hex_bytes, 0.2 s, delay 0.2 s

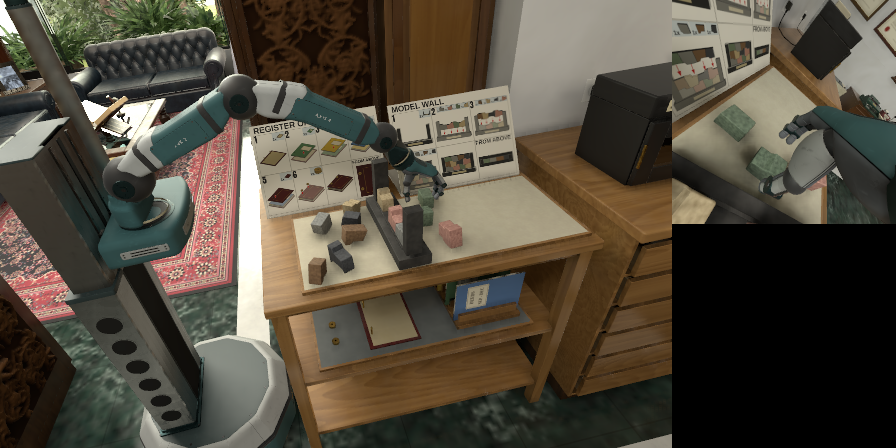R 181 630 963, -1 100 3, 99 1 12, 67, tips 15 6 124, 24 87 126, 7 88 126. Base. Camera 733, -6 59 81, 99 11 0

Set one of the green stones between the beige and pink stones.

80180580C8008008004E3800800800800800800800800800800800800
